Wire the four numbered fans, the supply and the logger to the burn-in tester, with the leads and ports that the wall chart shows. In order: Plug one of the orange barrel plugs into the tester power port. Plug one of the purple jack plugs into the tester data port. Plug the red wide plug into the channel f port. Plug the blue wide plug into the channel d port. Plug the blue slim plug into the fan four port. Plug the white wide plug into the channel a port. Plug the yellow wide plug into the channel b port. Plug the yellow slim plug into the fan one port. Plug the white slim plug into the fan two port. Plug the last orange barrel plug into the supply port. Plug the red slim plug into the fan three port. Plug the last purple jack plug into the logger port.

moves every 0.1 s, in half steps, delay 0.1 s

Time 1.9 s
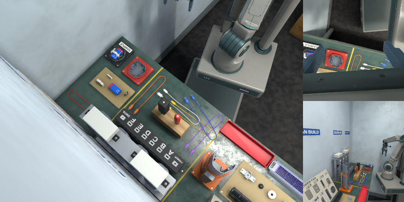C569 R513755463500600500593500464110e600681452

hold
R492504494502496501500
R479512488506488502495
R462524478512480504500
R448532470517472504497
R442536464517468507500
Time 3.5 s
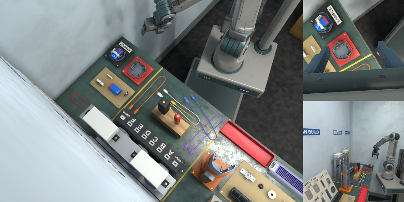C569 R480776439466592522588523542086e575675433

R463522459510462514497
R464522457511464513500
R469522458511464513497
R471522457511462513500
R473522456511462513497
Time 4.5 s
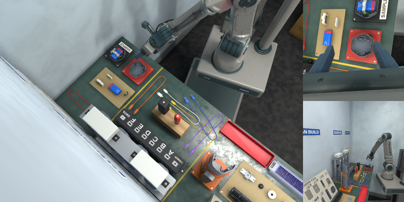C569 R466787418439579505538524590070e563676412

R482524453510460510497
R485524452509460509500
R486526454509462509497
R487524456509462509500
R486526454509460509497
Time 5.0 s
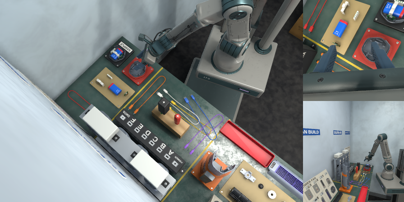C569 R463794406434575489504517598061e555679402

R488526455507460507500
R491528454508460506496
R490528456507462507500
R490530456507460507497
R493532455505460506500
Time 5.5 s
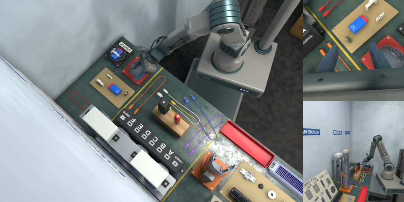C569 R460801395437572472469510595054e545685392

R494530457505460506497
R494530457504460508500
R493532458504460508497
R496534460504460508500
R497532459504460508500
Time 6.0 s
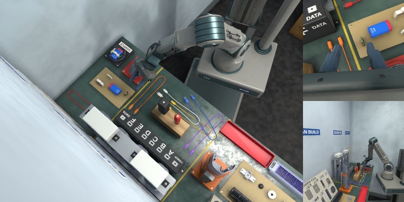C569 R459808385444570455441504581048e533694385

R495540459503464507500
R489552457503470507500
R484558464501480506500
R485550472500490503497
R488532486500498500497
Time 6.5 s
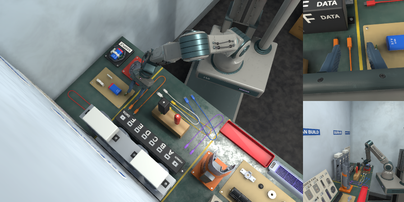C569 R456821376452568445424500566045e522706378

R495514494
hold
hold
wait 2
R497512490500500500491
R493524478499500502480
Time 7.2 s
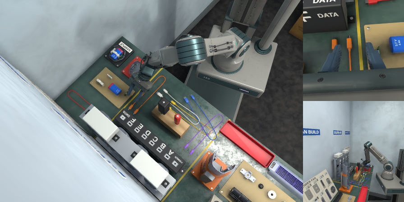C569 R455823375452568445425500566038e521708376

R492536470
R491536471500502500495
R493534475
R492530480500500500500
R494526488
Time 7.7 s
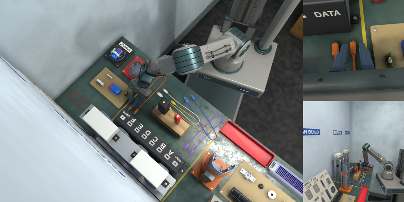C569 R453832368451568445425500566020e518716371

R495522494
R497514498
hold
hold
R502498501500500500480
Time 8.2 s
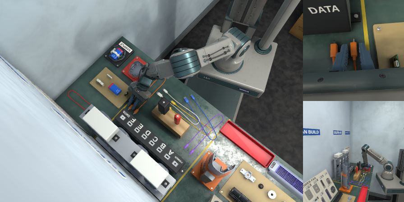C569 R453835367452568445425500566020e516719370

hold
R500500500
hold
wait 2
R505492506
R509484509
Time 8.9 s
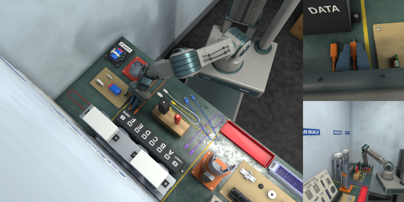C569 R453834368452568445425500566011e516718370

R509474509
R504466505498500499500
R500454503497500498500
R500446503495498497500
R505436506495498497500
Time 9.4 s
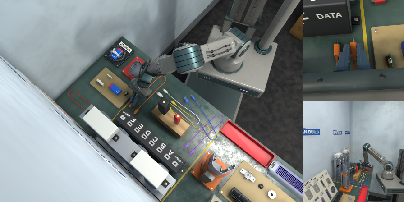C569 R454826369452568444425501566011e521710374

R509428511495498497500
R507414510495498497500
R503404507495496497500
R499394504492496497500
R498388503492496497500
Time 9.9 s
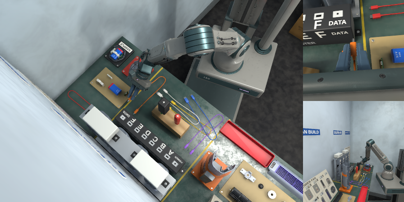C569 R455806371456567440423506564011e532694386

R497384505492496497500
R495382504492494497500
R493380503493494500500
R492380501494496501500
R492380501495496504500
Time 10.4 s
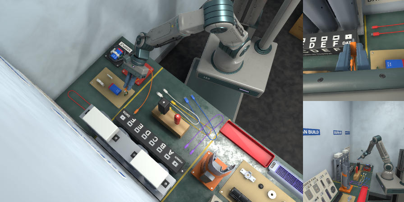C569 R454773371459563434421512560011e547682400

R489380502497496505500
R487380501497496505500
R487380498498498506500
R487382498497498508500
R488380496499498509500
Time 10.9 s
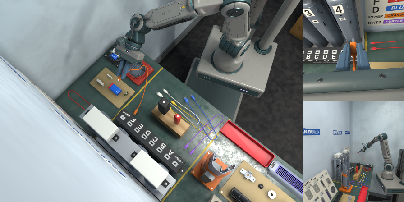C569 R451746371459560431419510558011e558677409

R489380495499500509500
R490380493500502510500
R493380493499502512500
R494380491497502510500
R498380489497504510500
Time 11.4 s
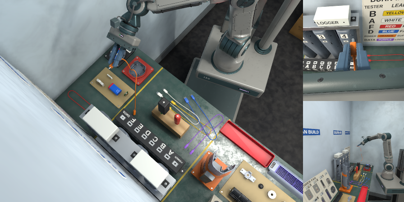C569 R448713369453555431419503558011e564675415

R502382487497504510500
R509382484496504509500
R514384480494504508500
R523388475493504507500
R532392469490504503500
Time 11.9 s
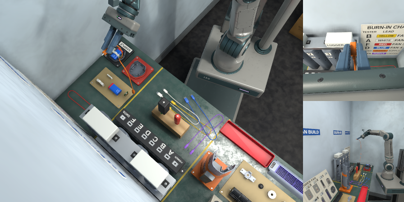C569 R450687366447550431420499560011e568675419

R540398467487502501500
R548406463487500498500
R557416457487498494500
R567420454485496490500
R575430450483494486500
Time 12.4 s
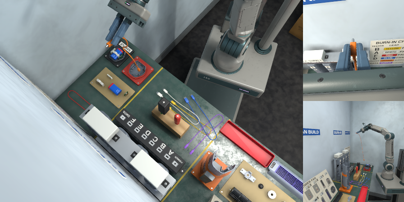C569 R462663356448544427421507561011e570674421

R582440448482492484500
R590452446482490480500
R597460444483490476500
R601470442484488474500
R605478439485486472500
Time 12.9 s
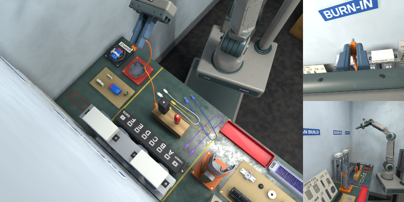C569 R484650343460541418420529553011e574674425

R609488440485484470500e509500526
R611494441487484466500e507502527
R609502443489484467500
R608508445492486467500
R610516446493486465500
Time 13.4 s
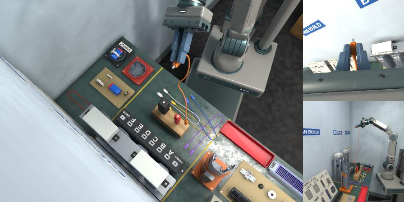C569 R512648328482539410426555539011e577674431

R609522447496488465500
R605532449497490466500
R599542450499490467500
R590554453502492467500
R582562458504496466500
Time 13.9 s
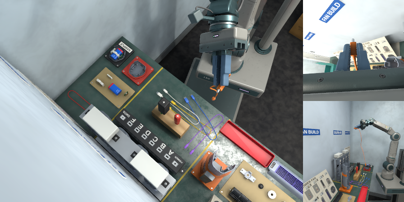C569 R538656315501539408442576531011e579675435

R571572462507500466500
R562580465510500468500
R548590470512502469500
R540596472513506472500e496500502
R529600476514508473500
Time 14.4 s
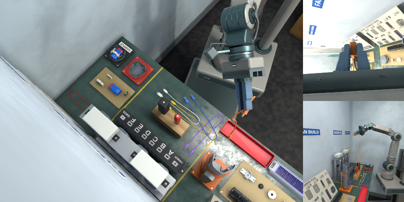C569 R554676307512545411466586538011e581675437

R521596481515508476500
R510584485514506480500
R507570490513506485500
R502562494511506488500
R496560495511506488500
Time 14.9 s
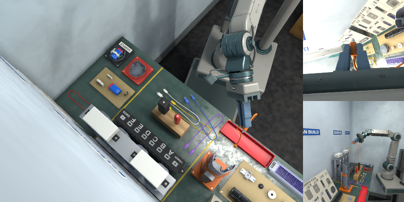C569 R558697303515552416484585550011e580675435

R492556497510506490500
R490548497510506493500
R494528498
R498510499503502500500
hold
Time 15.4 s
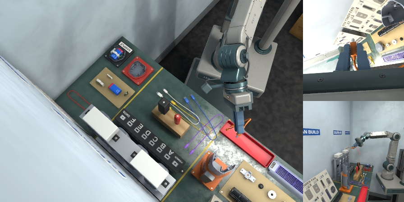C569 R556708302515557419491582556011e580675432

hold
R500500500
hold
hold
hold
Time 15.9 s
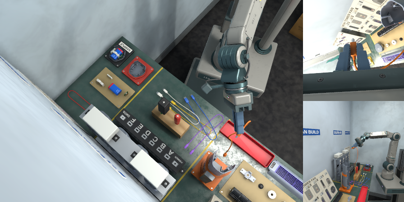C569 R556708302515557419491582556011e580675432

hold
hold
hold
hold
hold
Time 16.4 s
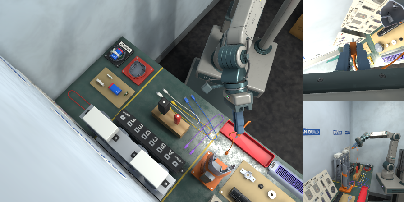C569 R556708302515557419491582556011e580675432

hold
hold
hold
hold
hold
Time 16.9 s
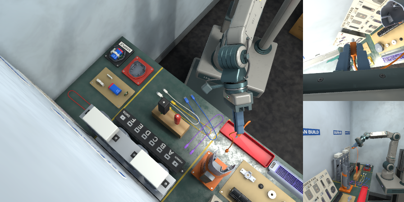C569 R556708302515557419491582556011e580675432

hold
hold
hold
hold
hold
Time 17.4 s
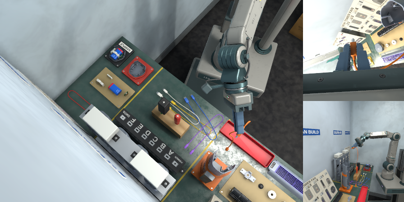C569 R556708302515557419491582556011e580675432

hold
hold
hold
hold
hold
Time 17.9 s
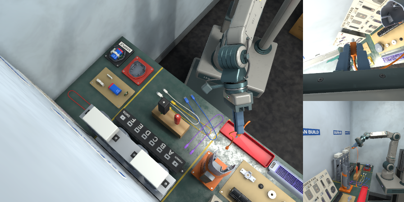C569 R556708302515557419491582556011e580675432

hold
hold
hold
hold
hold
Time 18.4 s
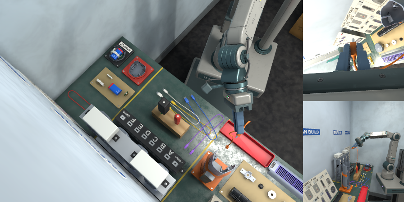C569 R556708302515557419491582556011e580675432

hold
hold
hold
hold
hold
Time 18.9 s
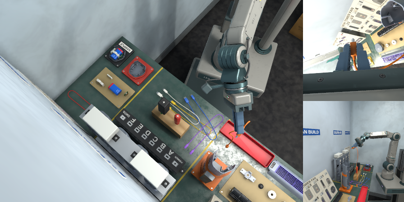C569 R556708302515557419491582556011e580675432

hold
hold
hold
hold
hold
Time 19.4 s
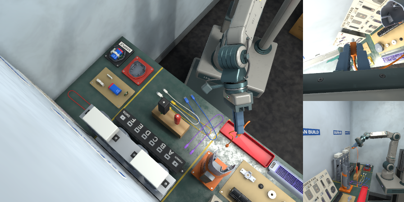C569 R556708302515557419491582556011e580675432

hold
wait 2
R503524502
R505552506
R509578509
R506588509
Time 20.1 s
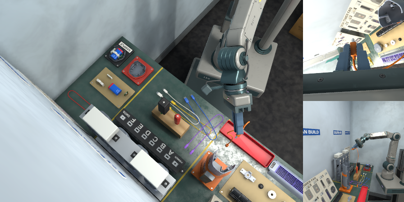C569 R558716303515557419491582556011e580675433

R493596510501506496500
R477598508503512490500
R448588507504520483500
R426574504507528480500
R413562505506534477500
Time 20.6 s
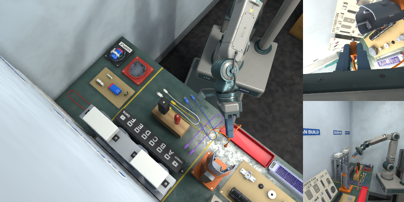C569 R549738305510558419507581558011e577674429

R413558505505536476500
R418554505503536478500
R425554505502536480500
R434552507501536478500
R440548509501536478500
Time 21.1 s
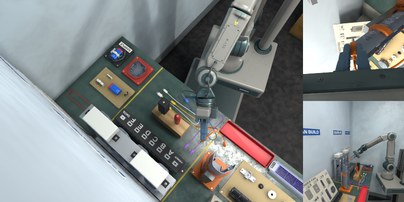C569 R529752306496559419540575553011e574674418

R448544507501534478500
R455542505499534477500
R462544502500534476500
R470544498500534476500
R476544495499534474500
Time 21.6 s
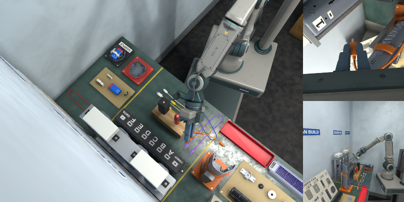C569 R519762307486561422565565539011e571675409

R483544493499534474500
R486544492499532474500
R488542489499532474500
R490542490500532473500
R491542489498532472500
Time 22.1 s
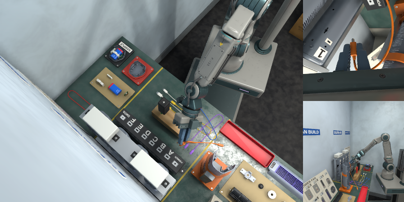C569 R514775305477565428588546514011e569677400

R492542487497532473500
R495542487496532475500e501514454
R496542485497532476500
R498540486497532473500
R496540485497534473500
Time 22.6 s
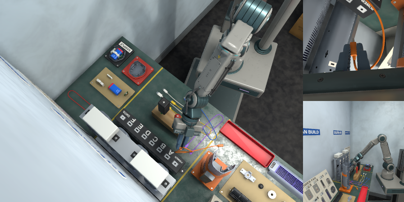C569 R513784302473569433596527489011e568681389

R495540487496534475500
R499542484496532475500
R497546483495530477500
R491554474495526479500
R488560465496520485500
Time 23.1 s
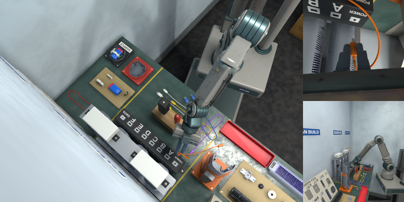C569 R512797297470573438592503460011e566686378

R485556462499512492500
R486542471
R492522484
hold
hold
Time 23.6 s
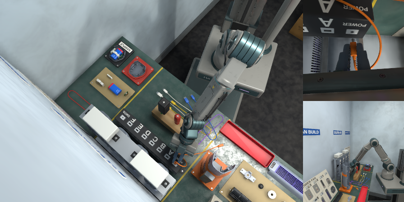C569 R509806291470574439589500455011e564693367

hold
R500500500
R500504500
R500512503500500497500
R500518503501500496500
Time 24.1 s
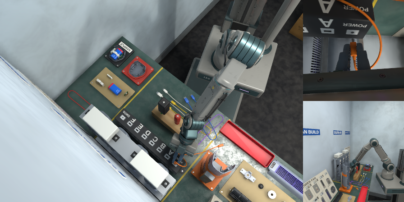C569 R509807292470574439589499455011e563693367

R499518502
R500516500
R501516498
R500512500
R500510500
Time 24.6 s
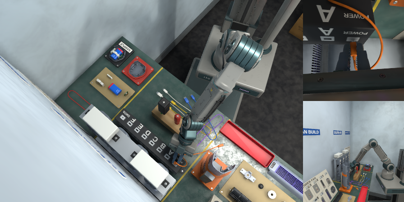C569 R509810292471574439589498455011e562695365

hold
hold
hold
R500514500
R500520500
R500524500
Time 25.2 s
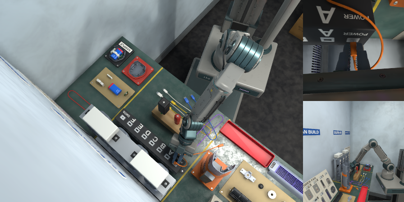C569 R509810292471573439589498455011e563695364

R500526500
R500520500
hold
R500508500
R500498500e501496506
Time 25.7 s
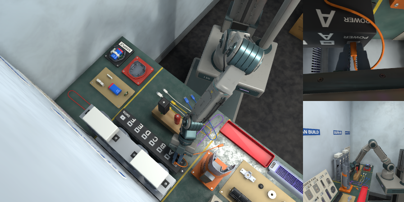C569 R509812292471573439589498455011e563696363

R500496500
hold
hold
R499496502500500500521
hold
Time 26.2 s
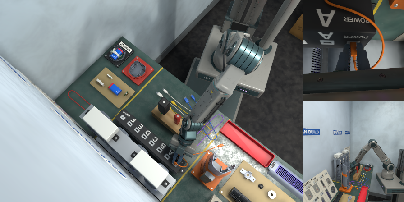C569 R509812292471575440589498455013e563695364

hold
hold
R502498501
R508484513
R514466529
R522446545502498501500
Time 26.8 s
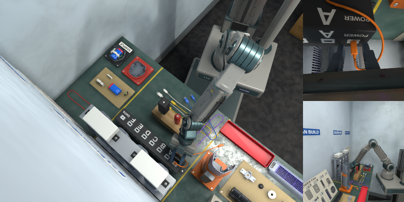C569 R510809293471575440589498455032e564692367

R524442552505492506500
R523456541512484511500
R516478526518478516500
R510492514523474519500
R508498513522472521500
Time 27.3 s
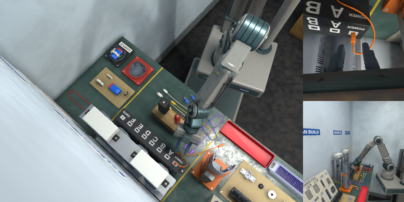C569 R515799303472578444594512469032e566684381

R506498512522472521500
R506500512522472521500
R505498511521472522500
R507500510521472522500
R509500509521472522500
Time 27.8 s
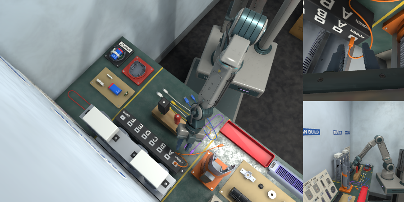C569 R517798306470582451595531494032e565683384

R505500511521474522500
R505500511521474522500
R507502510521472522500
R506504512521472522500
R506504512521472522500
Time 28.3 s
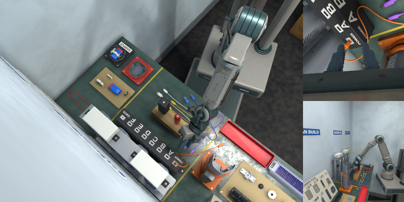C569 R519799308465584459583548526032e566682385

R506504512521474522500
R506506509521474522500
R506508512522472521500
R507508510522472521500
R507508510522472521500
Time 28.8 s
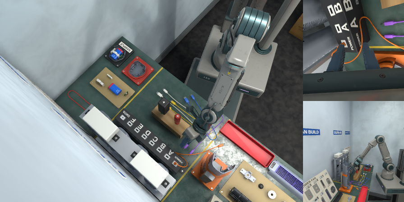C569 R520800311458584465564555554032e567683384

R507510510522472521500
R507514510522472521500
R507514510522472521500
R507514510522472521500
R507514510520472520500
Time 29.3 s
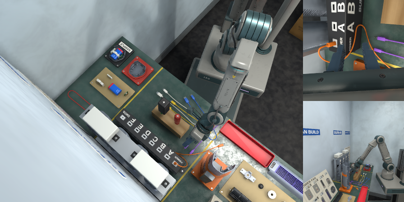C569 R522803314452582469540552575032e569684381

R509516509520470520500
R511518508520470520500
R511518508520470520500
R511518508520472520500
R511520508522472518500
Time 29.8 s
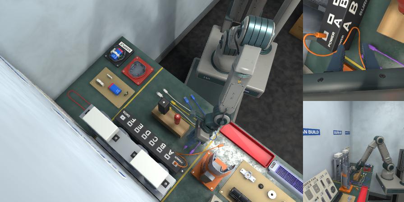C569 R524807316446579470510541591032e571686377

R513522506522470518500
R514520505520470520500
R513520506520470520500
R514522505520470520500
R514522505520468517500
